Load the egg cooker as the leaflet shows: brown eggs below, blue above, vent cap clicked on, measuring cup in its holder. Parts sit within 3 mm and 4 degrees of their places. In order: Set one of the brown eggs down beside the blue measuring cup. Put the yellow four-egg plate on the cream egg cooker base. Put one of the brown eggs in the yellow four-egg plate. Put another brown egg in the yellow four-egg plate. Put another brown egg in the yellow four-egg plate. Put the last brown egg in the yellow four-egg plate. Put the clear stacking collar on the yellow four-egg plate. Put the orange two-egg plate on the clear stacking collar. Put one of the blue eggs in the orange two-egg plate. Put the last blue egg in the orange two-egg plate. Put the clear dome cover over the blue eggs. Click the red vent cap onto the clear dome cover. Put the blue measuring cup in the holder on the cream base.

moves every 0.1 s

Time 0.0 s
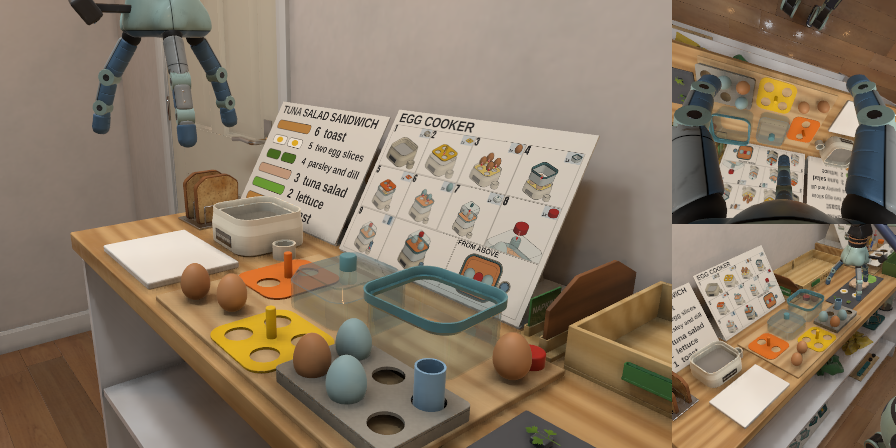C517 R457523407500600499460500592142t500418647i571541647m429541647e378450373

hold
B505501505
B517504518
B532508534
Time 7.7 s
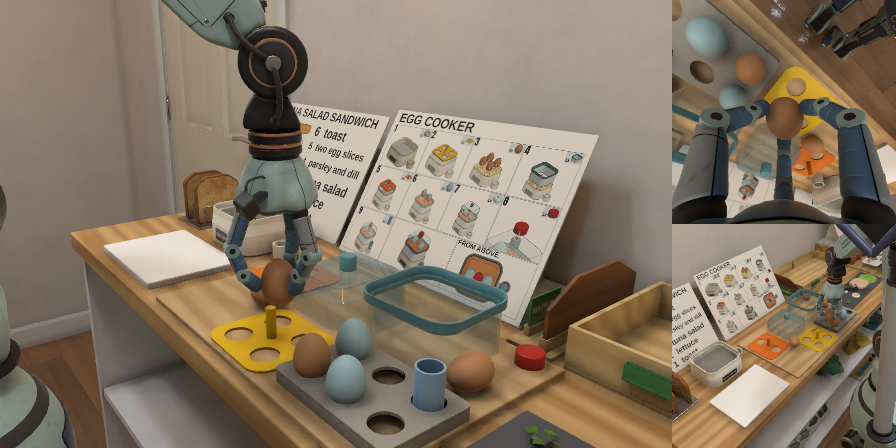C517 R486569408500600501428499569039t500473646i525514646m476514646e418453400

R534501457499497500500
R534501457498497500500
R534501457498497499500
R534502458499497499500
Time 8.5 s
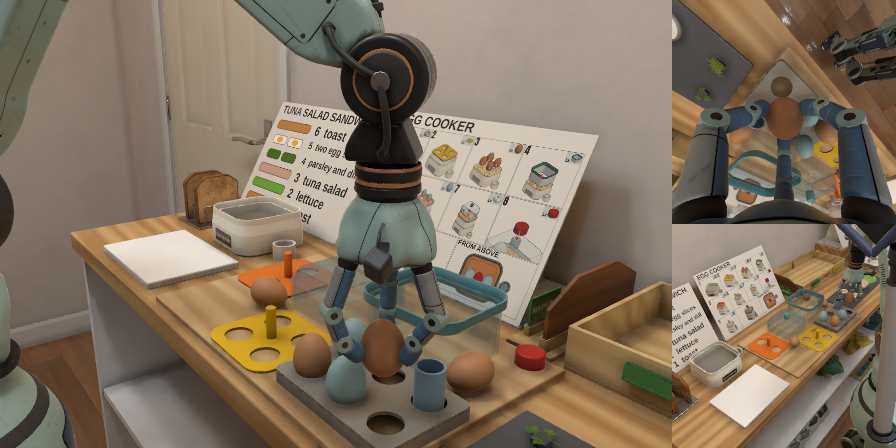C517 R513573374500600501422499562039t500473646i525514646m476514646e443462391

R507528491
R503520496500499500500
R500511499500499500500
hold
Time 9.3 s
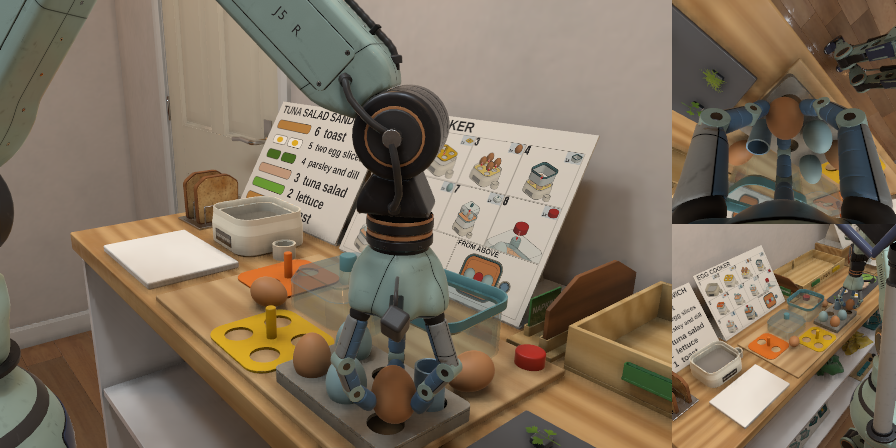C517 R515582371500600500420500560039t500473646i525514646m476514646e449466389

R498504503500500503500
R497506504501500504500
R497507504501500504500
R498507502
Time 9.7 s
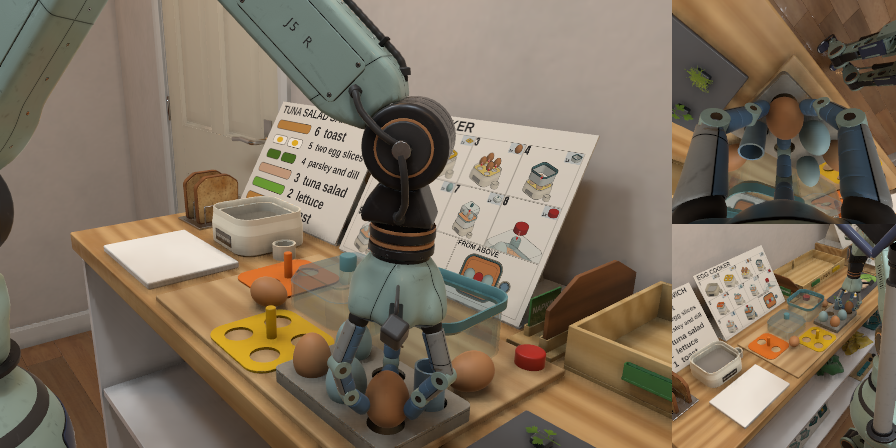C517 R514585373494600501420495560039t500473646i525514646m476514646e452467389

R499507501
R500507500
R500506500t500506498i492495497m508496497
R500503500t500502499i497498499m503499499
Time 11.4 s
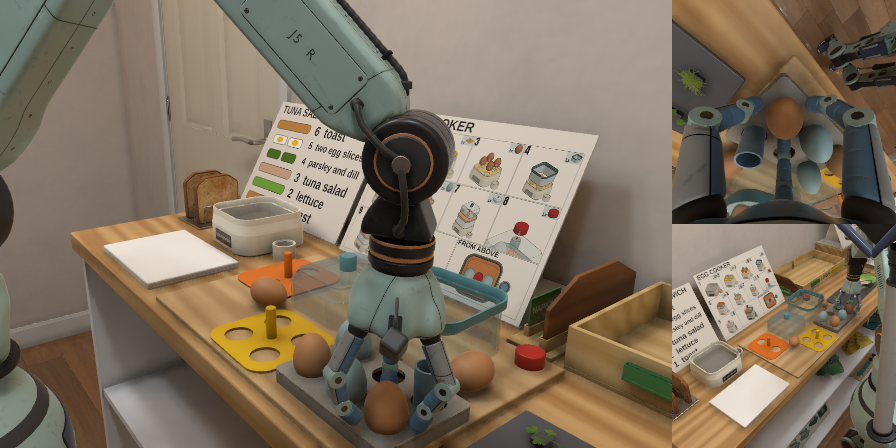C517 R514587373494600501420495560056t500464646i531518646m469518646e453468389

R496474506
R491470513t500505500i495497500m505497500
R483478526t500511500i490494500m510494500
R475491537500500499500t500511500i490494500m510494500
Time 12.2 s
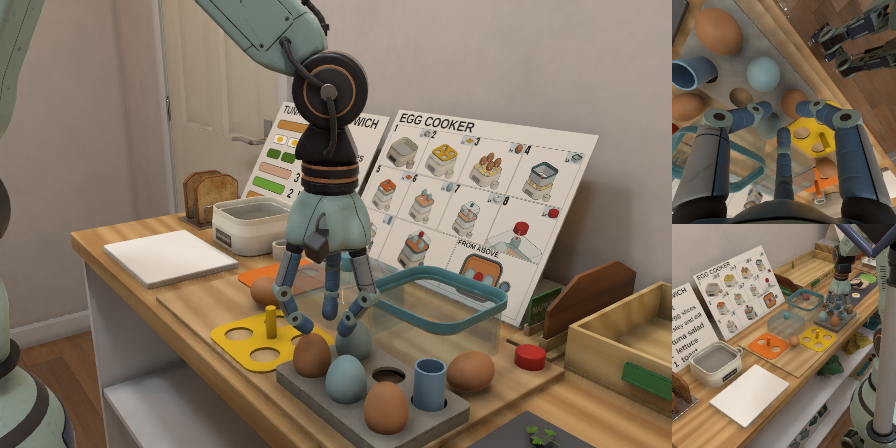C517 R496575398497600500420498560030t500477646i520511646m480511646e432457399

R470502544501500499500t500505499i494496498m506496498
R471502544t500501500i499500500m501500500
R472504542501499499500t500503499i496498499m504498499
R474507539t500499501i501501501m499501501
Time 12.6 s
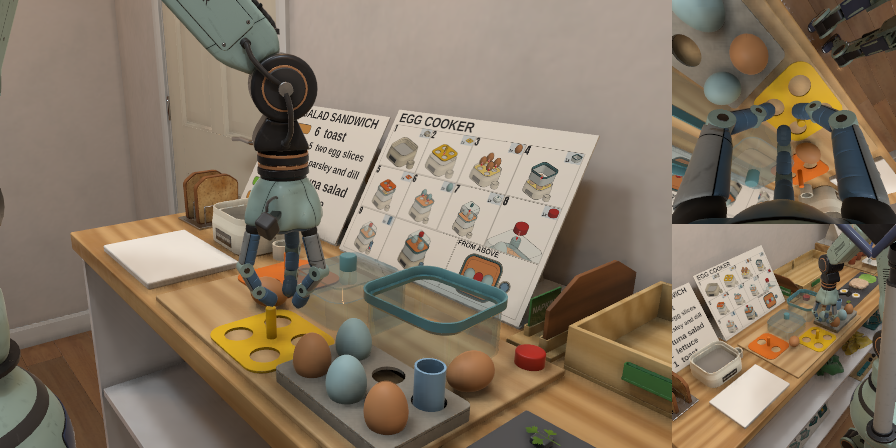C517 R484576417499600500419500559023t500480645i516510645m483510645e423454403

R481507529500500500500t500502499i497498499m503498499
R488505518t500499501i501500501m500500501
R494503508501500500500t500503499i496498499m504498499
Rt500498502i503502502m497502502
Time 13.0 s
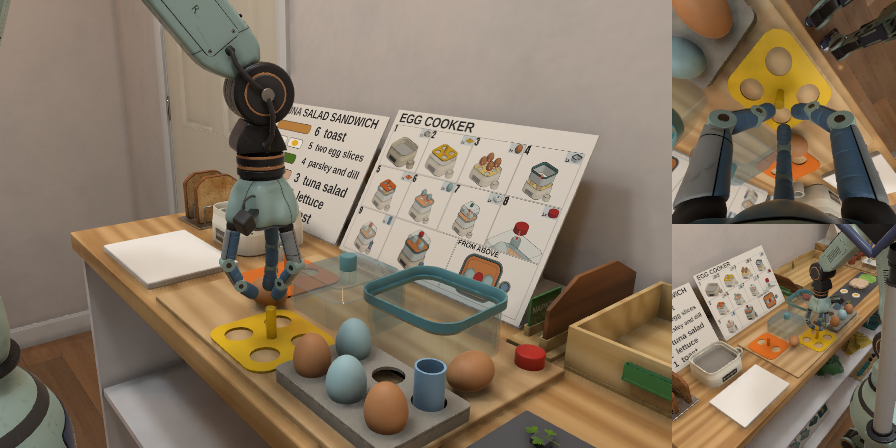C517 R478579426500600499419500559020t500481646i515509645m485509645e421454405

Rt500498501
Rt500498501
hold
hold
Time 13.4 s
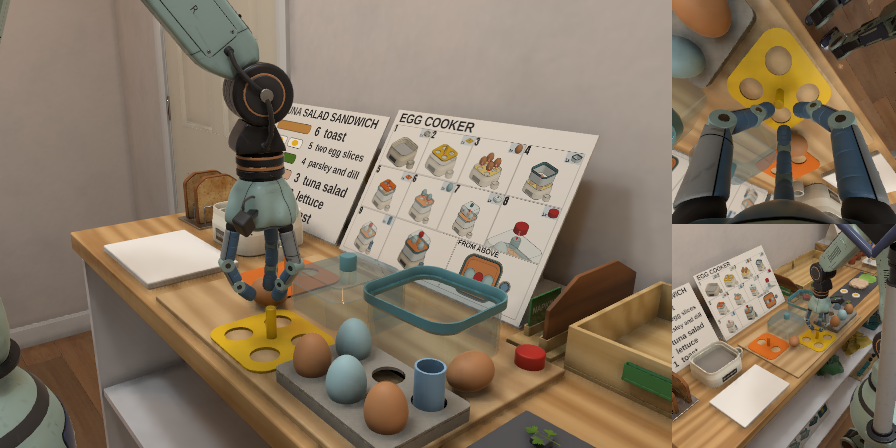C517 R478579426500600500419500559026t500479647i518510647m482510647e421454404

R503502498
R505506496
R504514496
R502519497
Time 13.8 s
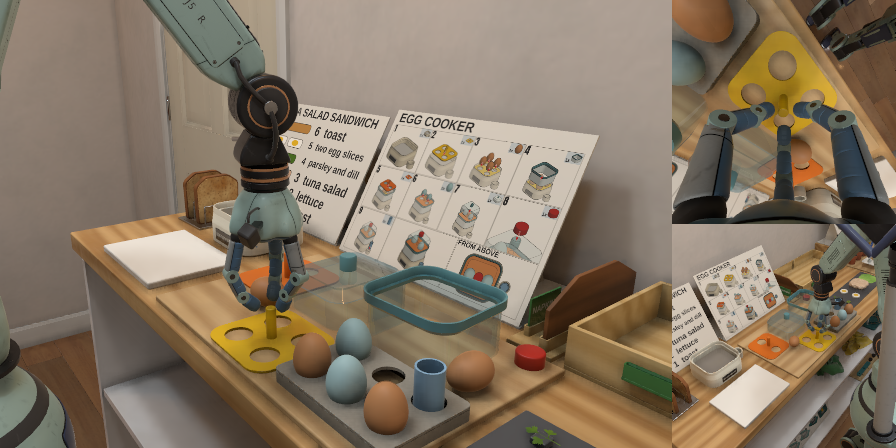C517 R479583424500600500419500559026t500479647i518510647m482511647e424455405

R501517499
R501512500
R500506500
hold
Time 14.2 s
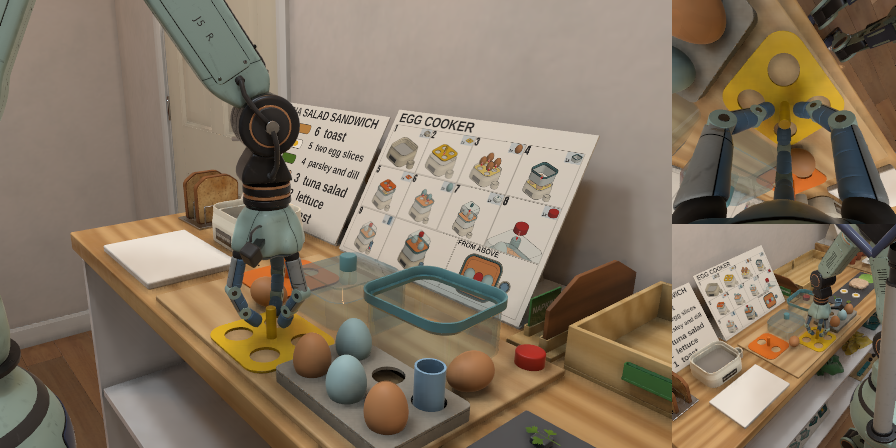C517 R479587424500600500419500559026t500479647i518510647m482511647e428457407

hold
Rt500505500i495497500m505497500
hold
Rt500505500i495497500m505497500
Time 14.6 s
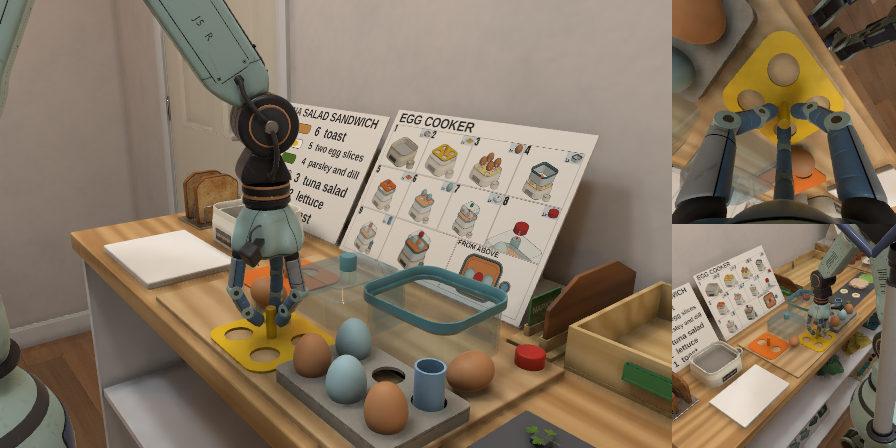C517 R479587424500600500419500559017t500483647i514508647m486508647e428456407

Rt500505500i495497500m505497500
Rt500505500i495497500m505497500
Rt500505500i495497499m506497499
Rt500504498i494496496m506496496
R500501500t500511493i484491489m516491489
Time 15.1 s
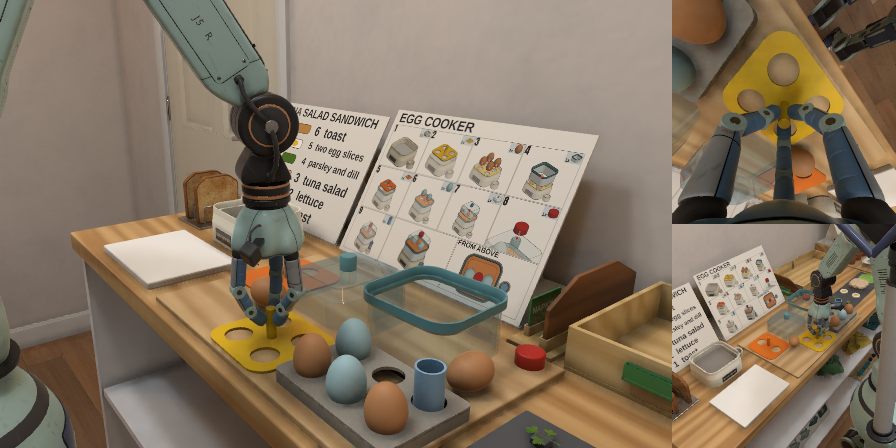C517 R479587424500600500419500559010t500487647i511506648m489507648e428456407

Rt500519488i475486481m525486481
Rt500521487i473485480m527485480
Rt500520488i474486481
R500498500m526485481
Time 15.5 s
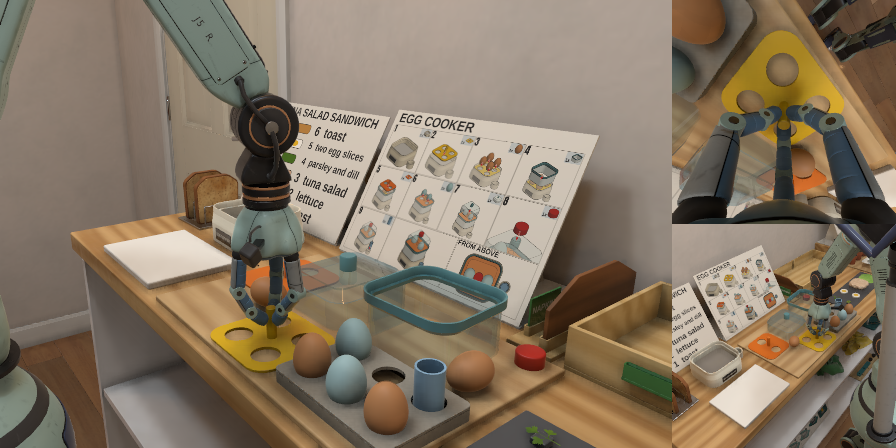C517 R479587424500600500419500559008t500488646i510505646m490506646e428457407

R500493500
R500484500
R500471501
R499461504
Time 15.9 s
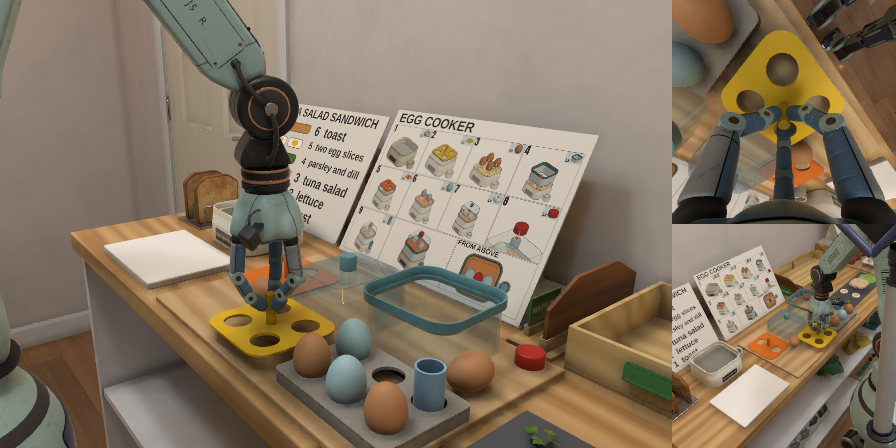C517 R479580424500600500419500559008t500488646i510505646m490506646e423454405

R497465516
R495477529
R494488541
R493495550
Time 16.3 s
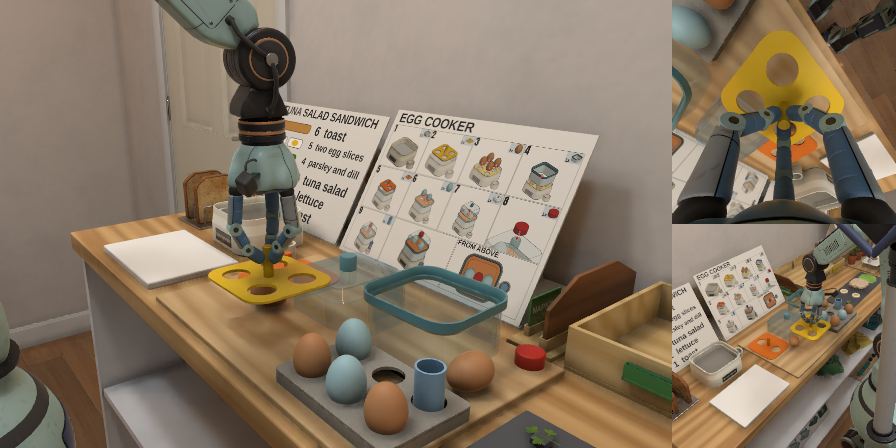C517 R477569436500600499419501559008t500488646i510505646m490506646e417453404

R492498552
R492499552501501501500
R492499551
R492499552
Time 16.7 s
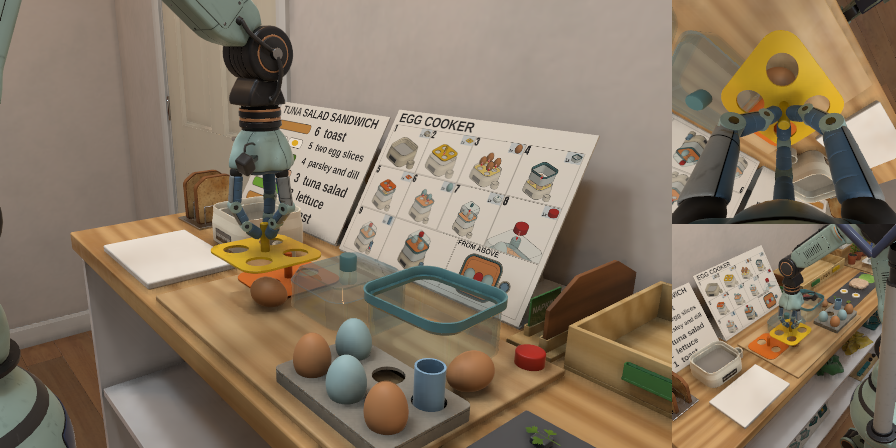C517 R474568458500600499420501560008t500488646i510505646m490506646e421455412

R492499553
R492499552
R492499551
R492499552501501500500
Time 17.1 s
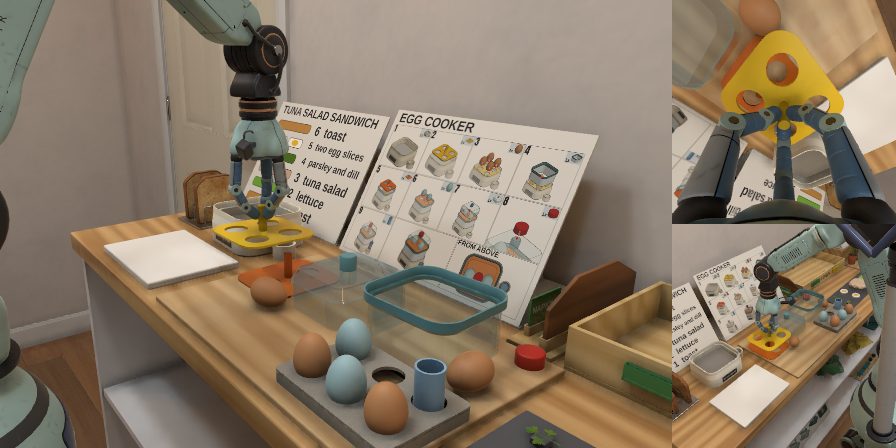C517 R470567481500600499420501560008t500488646i510505646m490506646e425460423

R492499552
R492498551
R492498552
R492499551
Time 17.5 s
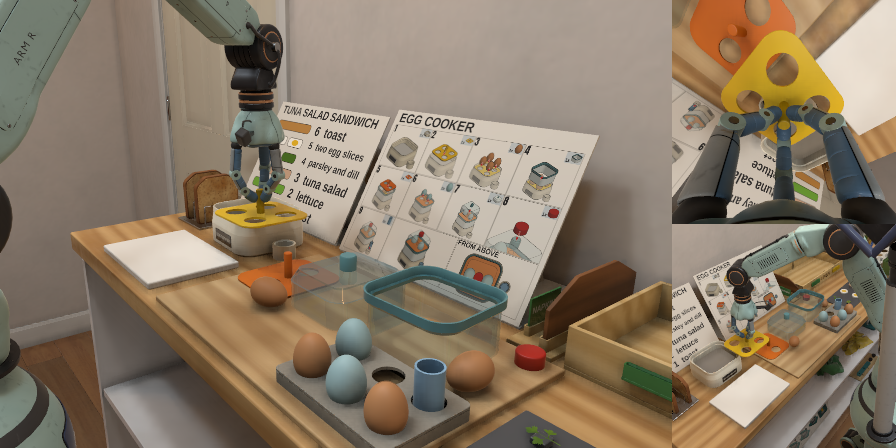C517 R467566504500600499420501560008t500488646i510505646m490506646e428467436

R492499550
R492499551
R492500550
R493502544501501500500
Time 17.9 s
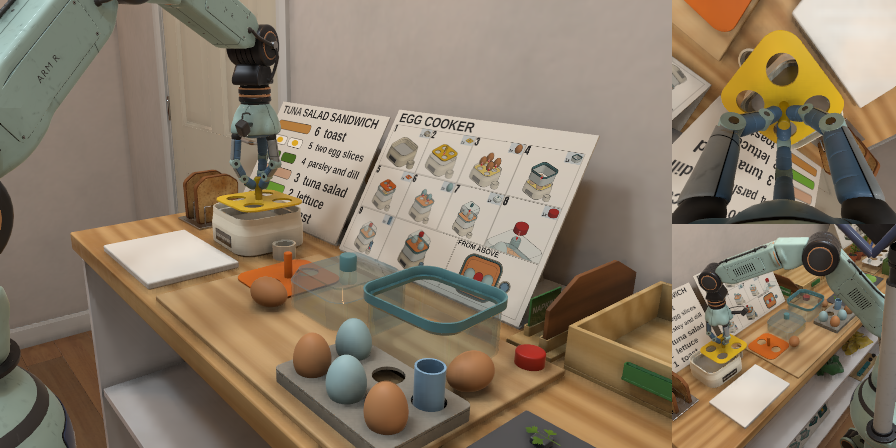C517 R463566526500600499420501560008t500488646i510505646m490506646e429479451

R495505531
R497508517
R500505506
hold
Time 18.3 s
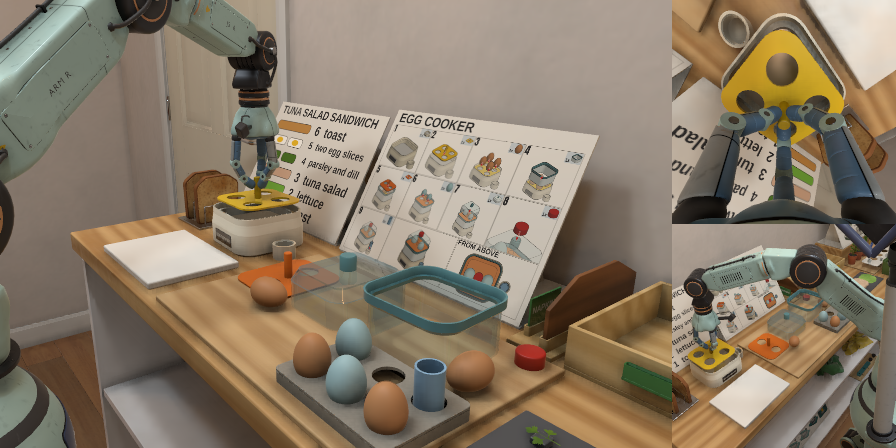C517 R462569535500600499421501561008t500488646i510505646m490506646e429486458

R500500500
hold
hold
hold
R499502496501501500500
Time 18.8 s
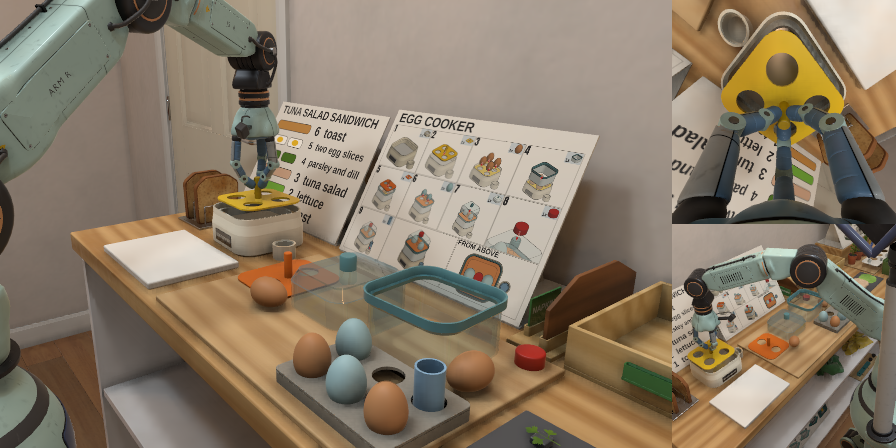C517 R462569535500600500421500561008t500488646i510505646m490506646e429486458

R498505493
R499506493500501501500i474487481m526485480
R499508495500501501500
R500509498
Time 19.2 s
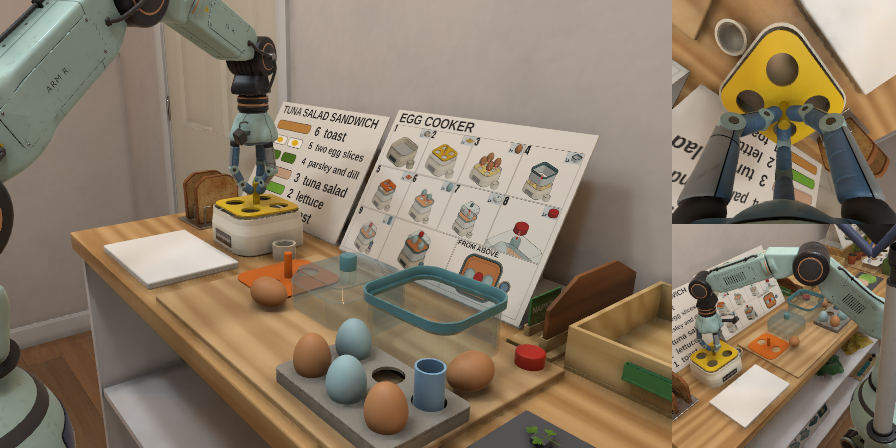C517 R461572533499600501422499562008t500488646i510506646m490506646e429484456

R500508500
R500507500
R500506500t500515492i480490487m520489486
Rt500505497i493496496m507496496
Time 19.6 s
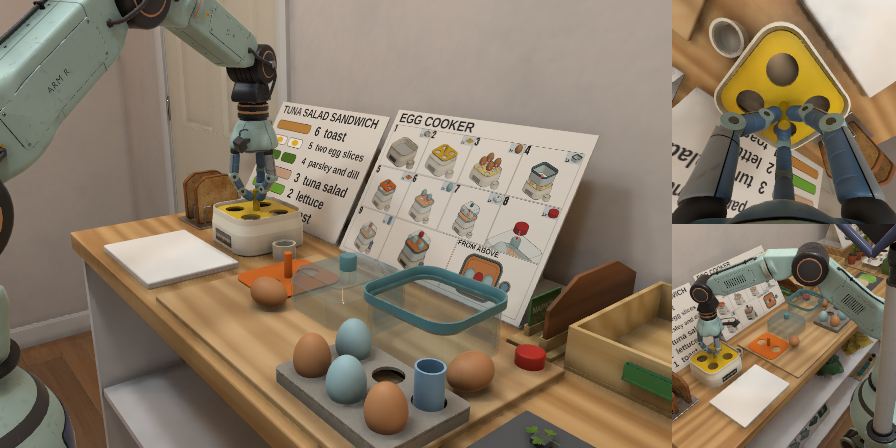C517 R461575533499600501422499563008t500488646i510506646m490506646e430485456

R500501500t500499500i501500500m499500500
Rt500497500i503501500m498501500
Rt500495500i504502500m496502500
Rt500492500i507504500m493504500
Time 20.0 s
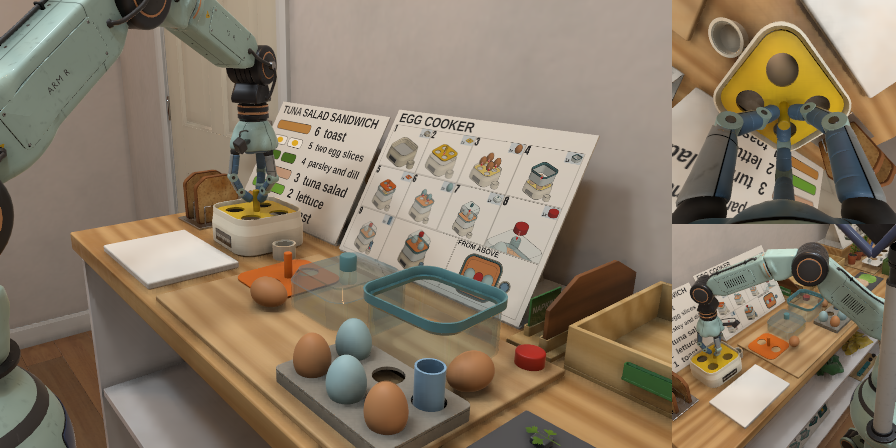C517 R461575533499600501422499562014t500485646i513507646m487507647e430485456

Rt500494501
Ri503503500m497502500
Ri501501500
hold
hold
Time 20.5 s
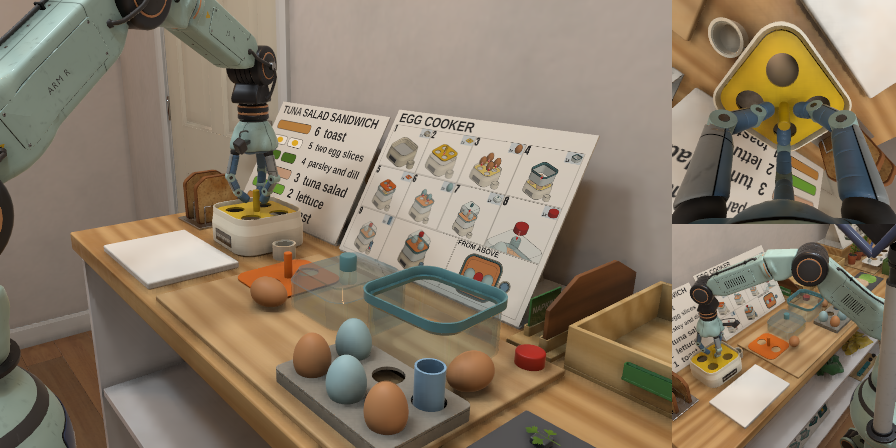C517 R461575533499600501422499562026t500479647i518510646m482510647e430485457

R500493500
R501485498t500494500i505503500m495503500
R504482489t500487500i511507500m489507500
R509482477
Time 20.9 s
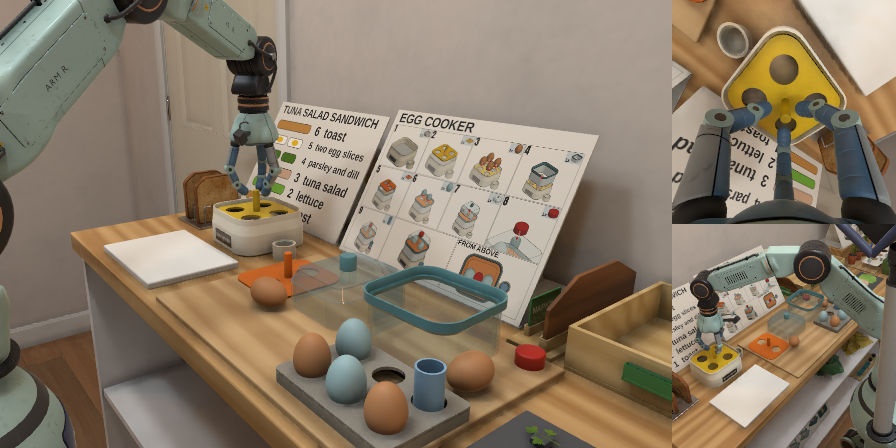C517 R462570531500600501422499562037t500473647i522513647m478513647e429482454

R515489465i507504500m493504500
R520497456
R521501453499499500500
R521501452
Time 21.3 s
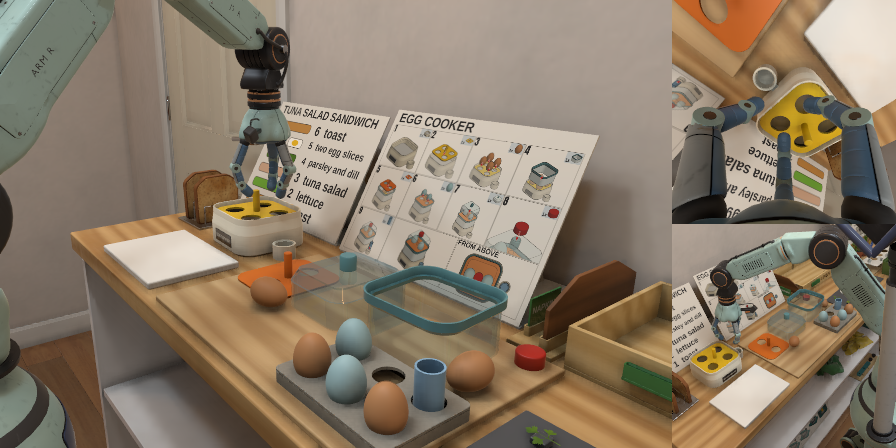C517 R470567513499600501422499562052t500466647i529517647m471517647e431472442

R521502452
R521502451500499499500
R521502452
R521502451499499500500
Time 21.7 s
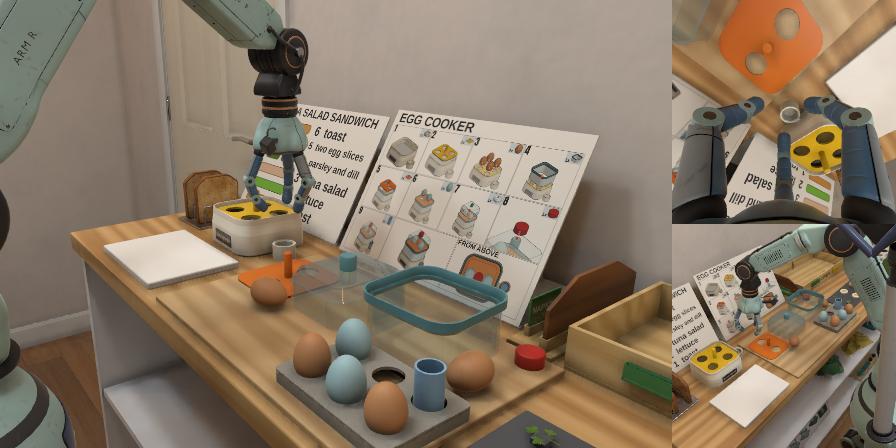C517 R479568492500600502421499561052t500466647i529517647m471517647e431466430

R521502451
R521502452
R520502451
R519502452499499499500
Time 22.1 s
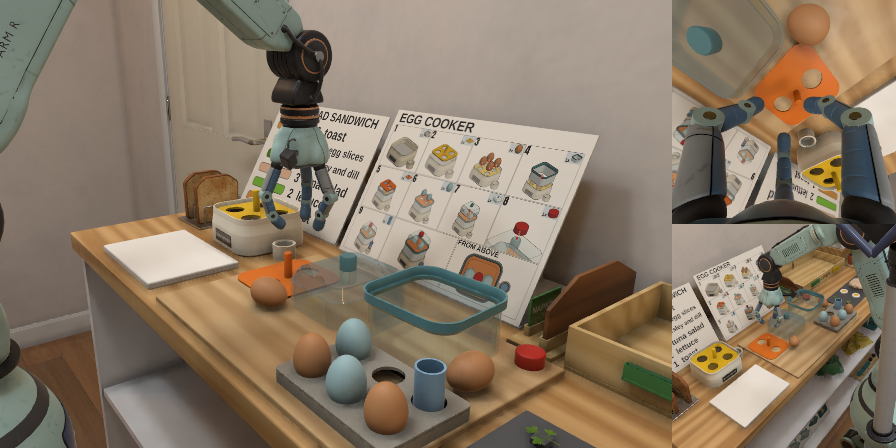C517 R488569470499600501420499561052t500466647i529517647m471517647e432462421

R518502451
R518503450499499500500
R517503449
R515502450
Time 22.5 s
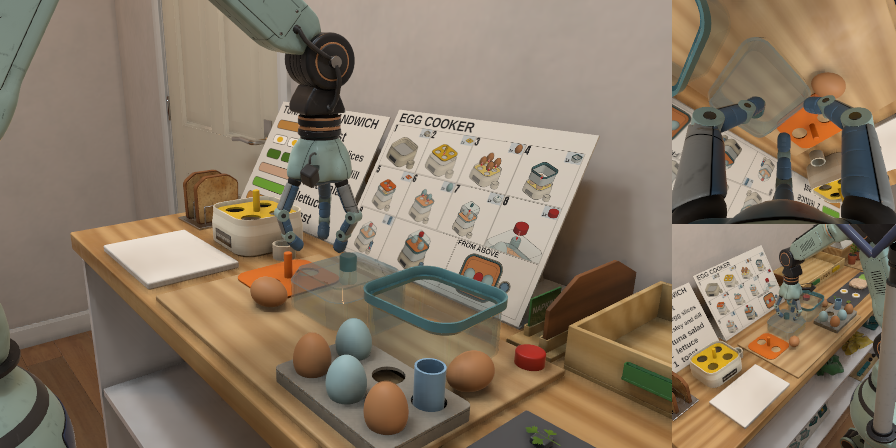C517 R496570448499600501419499559052t500466647i529517647m471517647e433460413

R514502450499499499500
R514502449
R513502450
R512502450498499500500
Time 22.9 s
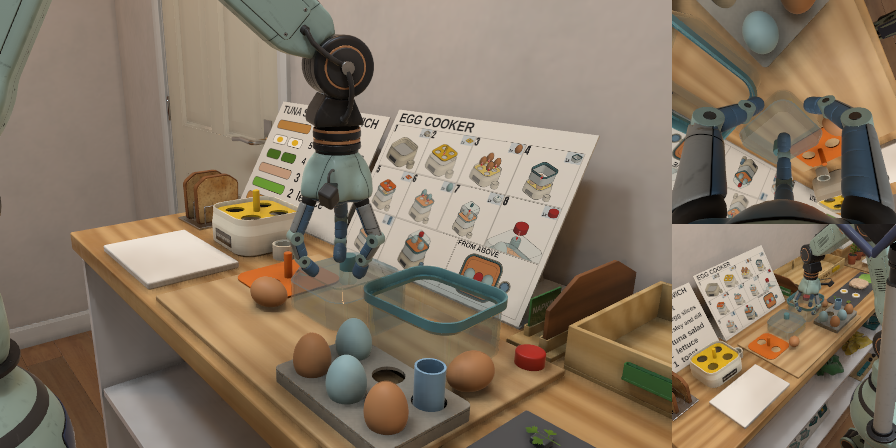C517 R502571426500600502419499559052t500466647i529517647m471517647e433458407

R512503448
R513503448
R513503448
R512504448499499499500
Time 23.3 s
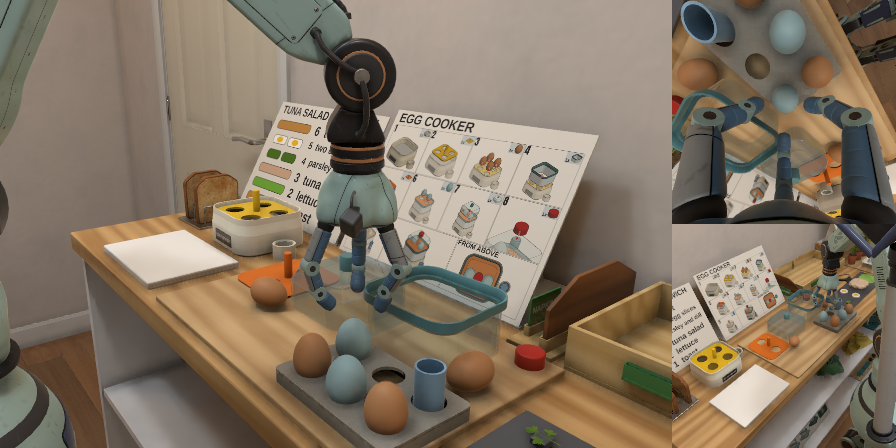C517 R507572403500600501418499558052t500466647i529517647m471517647e437459401

R512505449
R512505450499499500500
R512506452
R511506455
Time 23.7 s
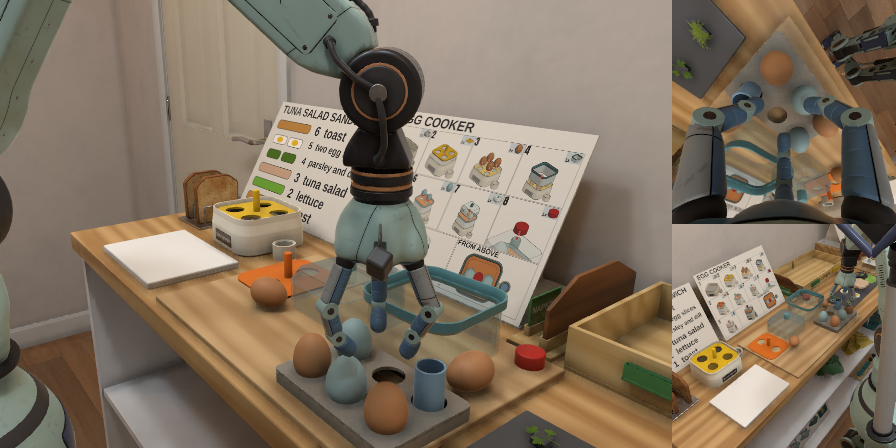C517 R512575381500600501418499557052t500466647i529517647m471517647e443462394

R508507467
R504507481
R502504492
R500501498499499500500
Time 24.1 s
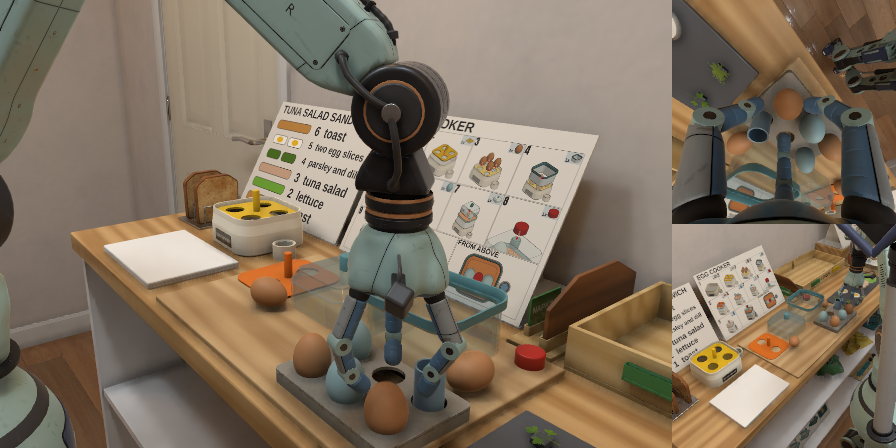C517 R515577371500600501418499557052t500466647i529517647m471517647e447464390

R500500500
hold
hold
R497503503
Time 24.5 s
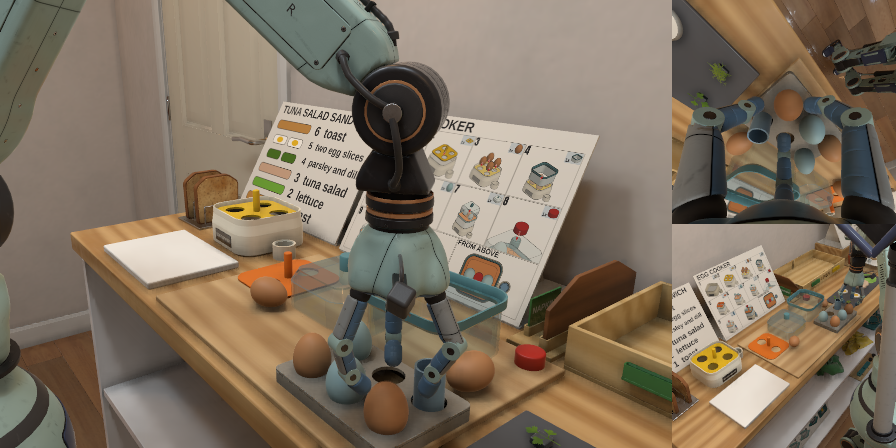C517 R515577371500600500417500556052t500466647i529517647m471517647e447464390

R495507505
R496515504
R498522502
R500520501
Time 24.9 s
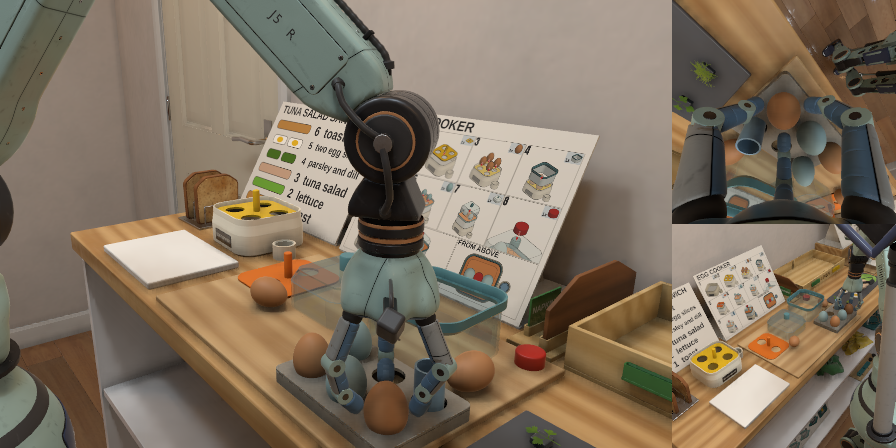C517 R513584373499600500417499556052t500466647i529517647m471517647e449465390

R500514500
R499507500500500499500
hold
hold
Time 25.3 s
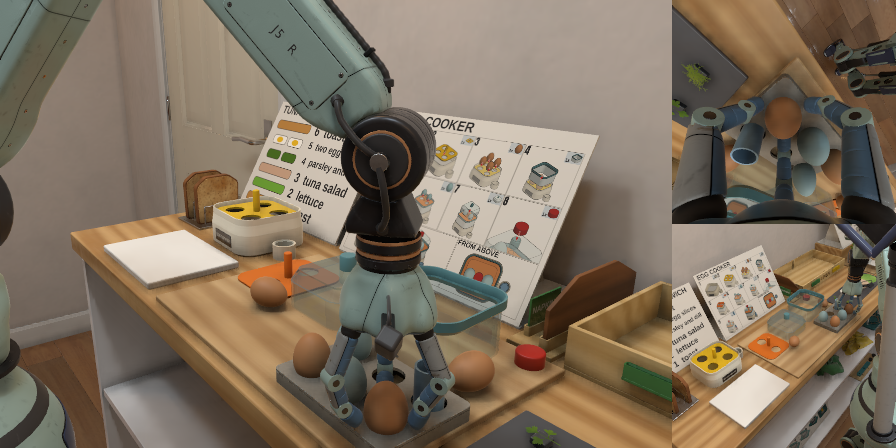C517 R513587373500600500417500556052t500466647i529517647m471517647e450466390

Rt500506500i496497500m505497500
hold
Rt500506500i496498500m505497500
Rt500506500i496498500m505497500
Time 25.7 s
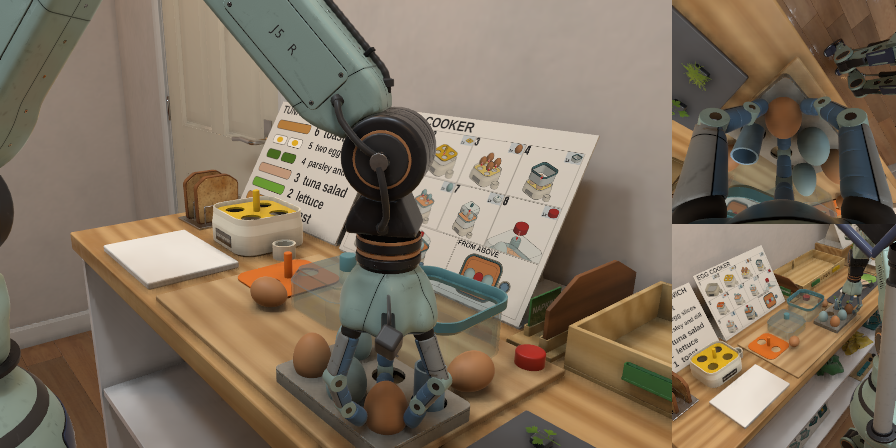C517 R513587373500600500417500556042t500471647i525514647m474515647e450466390

Rt500501500i496498500m501500500
R500500500t500500499i496498500m500500499
Rt500505498i497498499m505496498
Rt500510497i493496497m510494496
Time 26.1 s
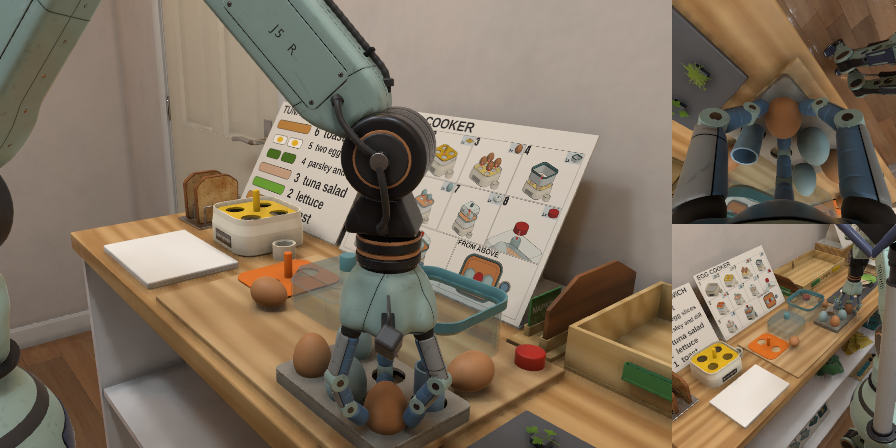C517 R513587373500600500417500556040t500472647i524514647m475514647e450466390

hold
Ri493496497m510494497
R500499500
R500492500
R500482502
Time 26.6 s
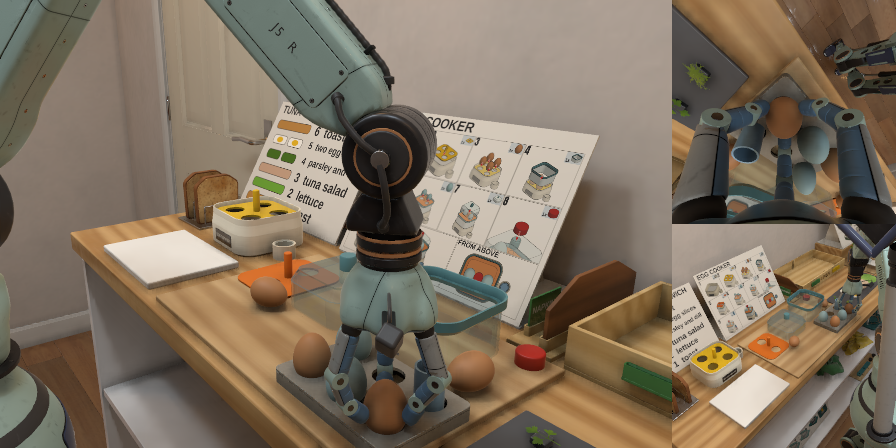C517 R513586373500600500417500556039t500473647i524514647m476515647e450466390

R498469508
R495461517i492495496m509492496
R490466532t500509497i490494496m510492495
R487479545t500510497m512491495
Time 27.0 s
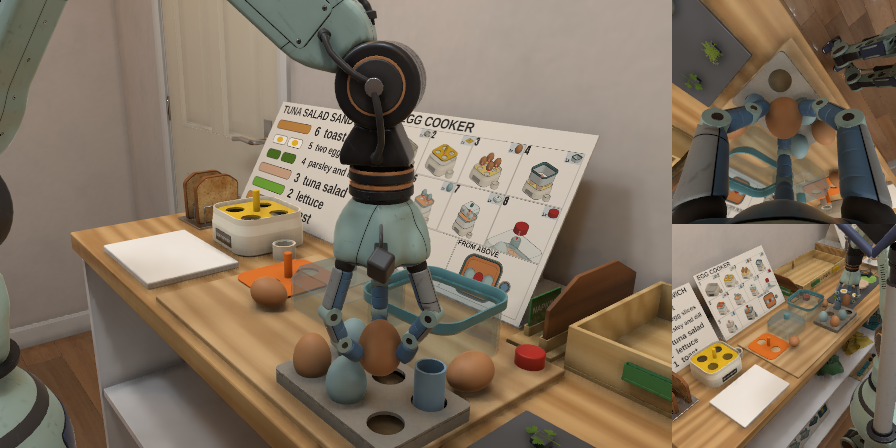C517 R511572381501600500417501556039t500473647i523514646m476514647e440460394

R485489552i489494496
R484495553
R484496553
R484497554i490494496
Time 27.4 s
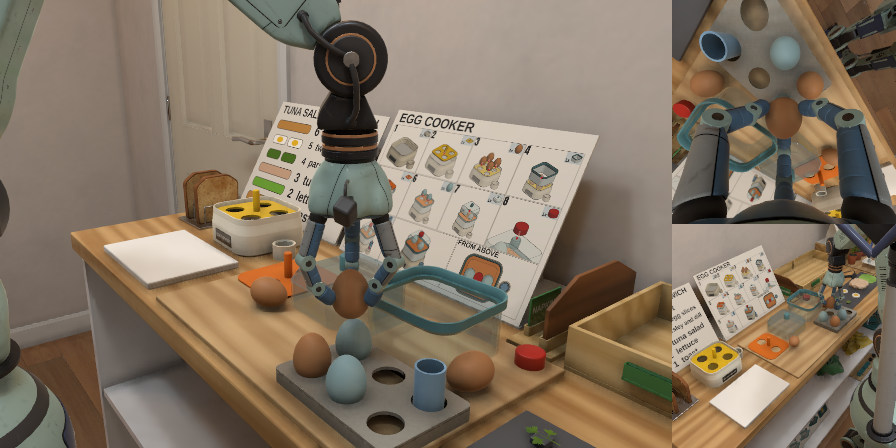C517 R504568404501600499417501556039t500473647i523514646m476514647e432457401

R485497553501499501500
R485497554
R484497555
R484497554
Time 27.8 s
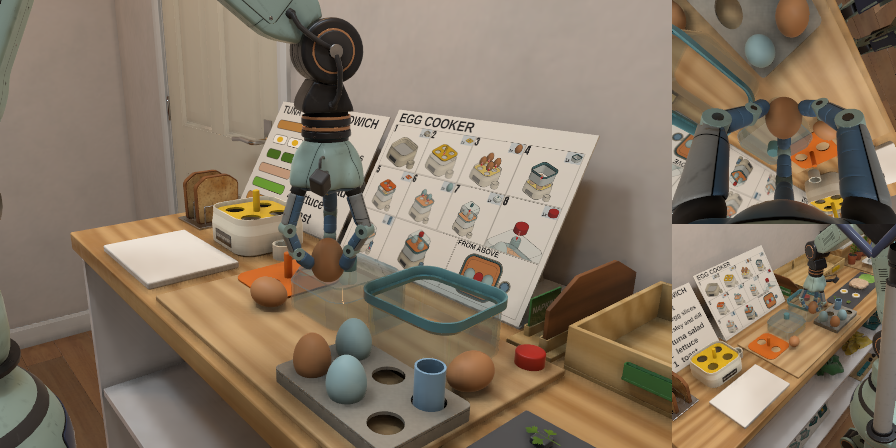C517 R497567427500600499417501555039t500473647i523514646m476514647e428456406

R484497554
R484497554
R485497554
R484497553
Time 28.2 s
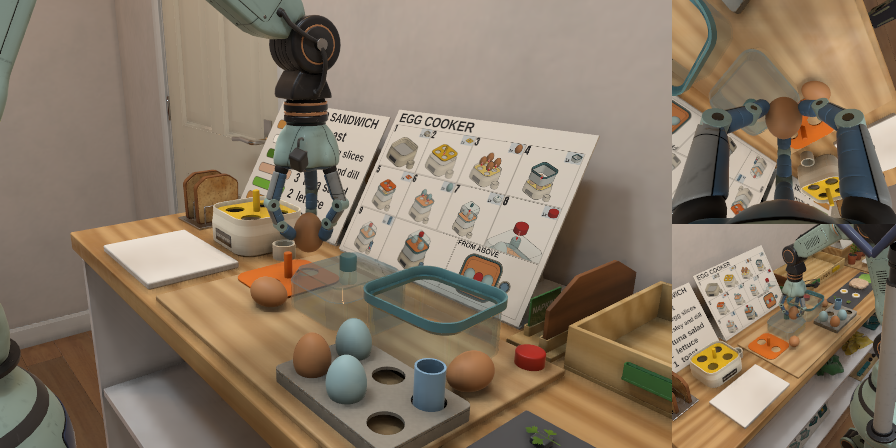C517 R490565451501600499417501555039t500473647i523514646m476514647e427457412

R484497553502499501500
R484497555
R485497554
R485497554
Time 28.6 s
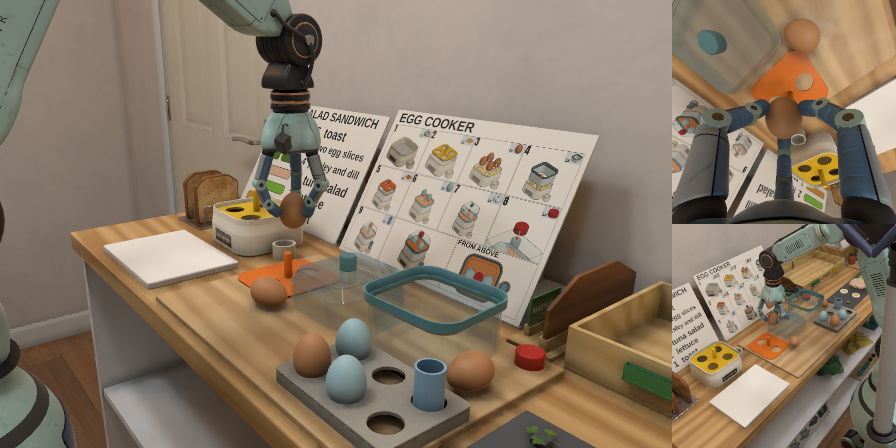C517 R483564474500600499416500554039t500473647i523514646m476514647e429460421

R484497552
R484497553
R485497553
R484497554
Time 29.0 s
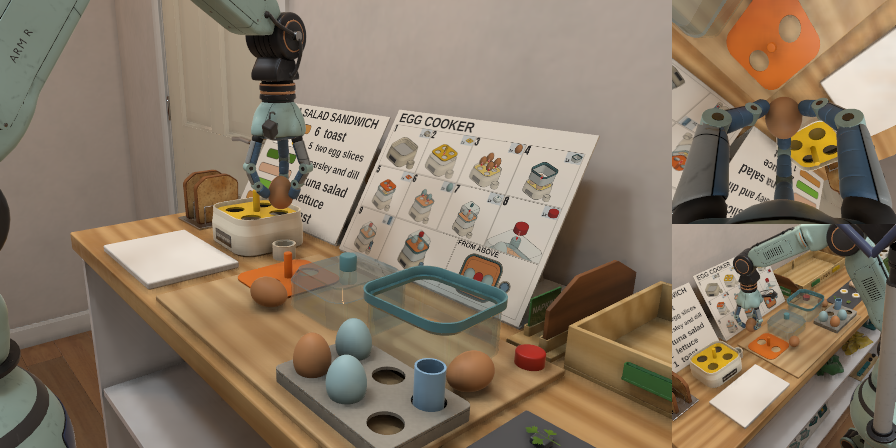C517 R476562497500600499416500554039t500473647i523514646m476514647e430466432

R484497554501499500500
R484497553
R484498553
R485499553
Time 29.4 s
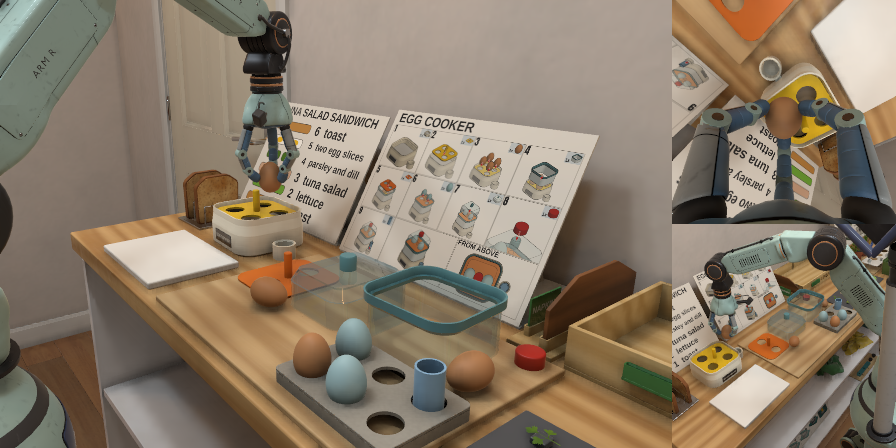C517 R469561521500600500416501554039t500473647i523514646m476514647e430476447

R485502552
R485507549
R489520537
R493531524501499500500
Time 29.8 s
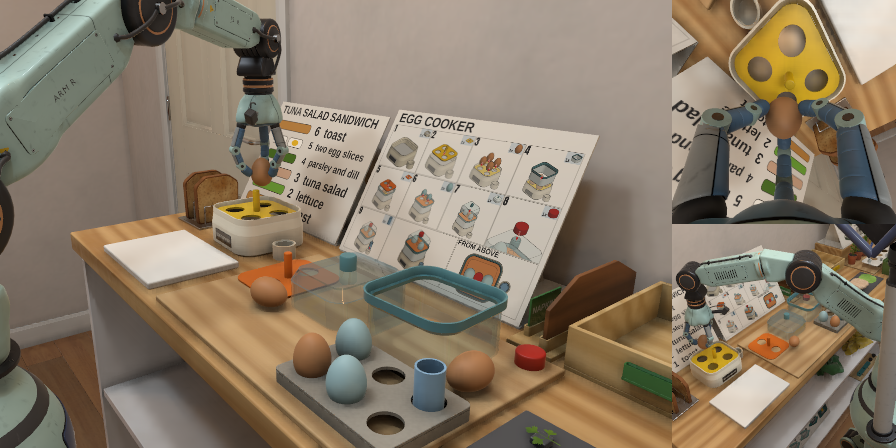C517 R463565541500600499416501554039t500473647i523514646m476514647e430492462

R497529511
R499520503
R500510500
R501503500500500500500
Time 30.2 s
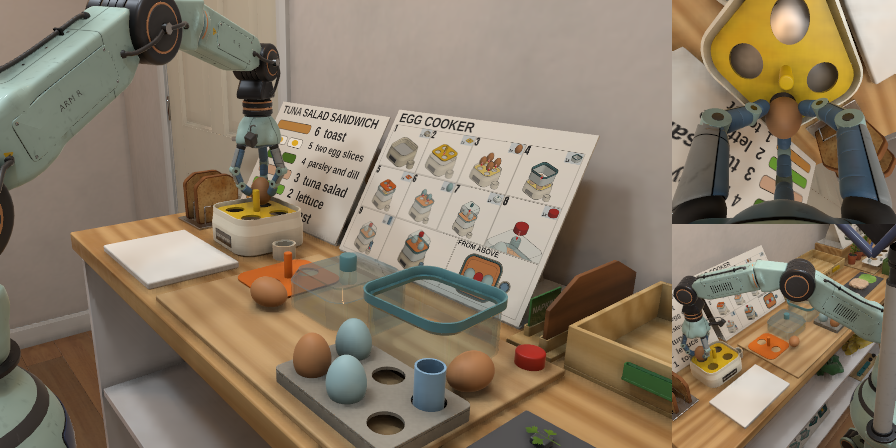C517 R462574544500600500415500553039t500473647i523514646m476514647e430496465

hold
hold
hold
R500503499
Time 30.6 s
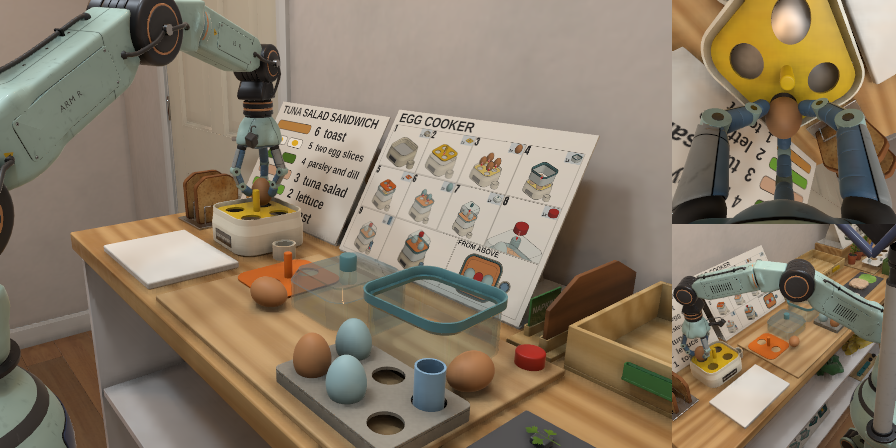C517 R463575544500600500415500553039t500473647i523514646m476514647e430497465

R501507499
R501508500
R500507500t500508497i493495497m509493496
R500504500t500503499i497498499m503498499
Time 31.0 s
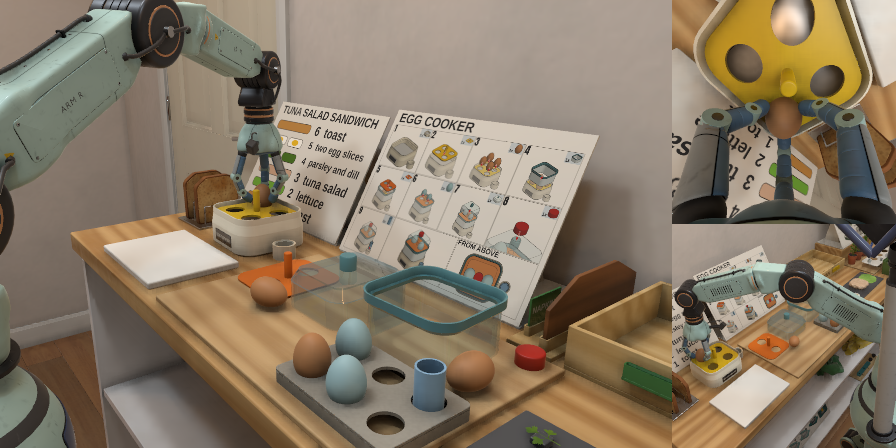C517 R463578544500600500415500553039t500473647i523513646m476514647e431497465

Rt500499500i501501500m499501500
Rt500497500i503502500m497502500
Rt500495500i504502500m496502500
Rt500494500i505503500m496502500
Rt500497500i503501501m498501500
